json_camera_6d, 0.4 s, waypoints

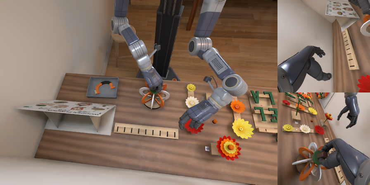R 90 -36 821, 4 44 90, 65 67 -35, 18, tips 15 30 124, 24 63 125, 6 64 125, -10 41 58, -21 40 52. L 229 139 663, -6 75 66, 95 -17 27, 71, tips 15 -4 124, 24 -90 125, 6 -89 125, -10 -40 66, -21 -39 60. Base. Camera 908, -4 -43 -90
{"right": {"position": [0.090, -0.036, 0.821], "rotation": [0.760, -0.598, 0.255, 0.648, 0.674, -0.355], "gripper": 0.018, "thumb": [0.015, 0.030, 0.124], "index": [0.024, 0.063, 0.125], "middle": [0.006, 0.064, 0.125], "ring": [-0.010, 0.041, 0.058], "little": [-0.021, 0.040, 0.052]}, "left": {"position": [0.229, 0.139, 0.663], "rotation": [-0.315, -0.640, 0.701, 0.948, -0.168, 0.272], "gripper": 0.071, "thumb": [0.015, -0.004, 0.124], "index": [0.024, -0.090, 0.125], "middle": [0.006, -0.089, 0.125], "ring": [-0.010, -0.040, 0.066], "little": [-0.021, -0.039, 0.060]}, "base": [0.000, 0.000, 0.000]}

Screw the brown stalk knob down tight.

{"right": {"position": [0.088, -0.035, 0.826], "rotation": [0.997, 0.046, -0.059, -0.067, 0.904, -0.423], "gripper": 0.004, "thumb": [0.017, 0.051, 0.117], "index": [0.022, 0.051, 0.122], "middle": [0.006, 0.052, 0.121], "ring": [-0.010, 0.042, 0.057], "little": [-0.021, 0.041, 0.051]}, "left": {"position": [0.229, 0.140, 0.663], "rotation": [-0.314, -0.640, 0.701, 0.948, -0.168, 0.271], "gripper": 0.071, "thumb": [0.015, -0.003, 0.124], "index": [0.024, -0.090, 0.125], "middle": [0.006, -0.089, 0.125], "ring": [-0.010, -0.040, 0.066], "little": [-0.021, -0.039, 0.060]}, "base": [0.000, 0.000, 0.000]}
